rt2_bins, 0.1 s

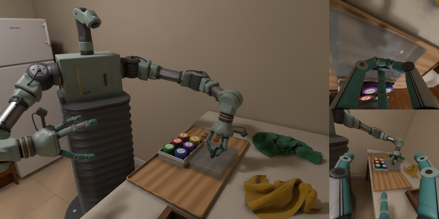R 472 -123 1065, -14 99 -7, 96 11 -27, 142, tips 0 -82 147, 71 41 147, -71 41 147. L 560 376 865, 1 -26 -97, 97 -22 7, 6, tips 0 8 145, 7 3 141, -10 -14 145. Base. Camera 1115 -216 1384, -80 48 -37, 52 86 -1

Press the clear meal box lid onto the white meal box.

0 128 128 128 128 128 128 0 128 128 128 128 128 128 128 128 128 128 128 128 128 128 128 224 128 128 128 128 127 128 128 128 128 128 128 128
